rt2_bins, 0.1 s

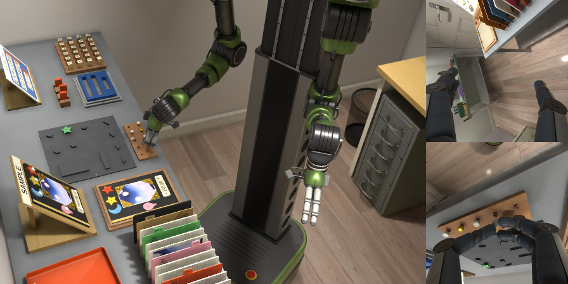R 284 -326 26, 18 -24 -95, 76 65 -2, 2, tips 0 -10 129, 12 10 131, -12 7 130. L 404 374 240, 69 32 -65, -59 -28 -76, 126, tips 0 75 145, 12 -74 147, -12 -74 147. Base. Camera 1414 688 1434, -62 -40 -68, -60 80 8

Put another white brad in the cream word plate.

0 133 135 131 128 128 134 255 128 128 128 128 128 128 128 128 128 128 128 128 128 128 128 0 128 128 128 128 128 128 128 128 128 128 128 128
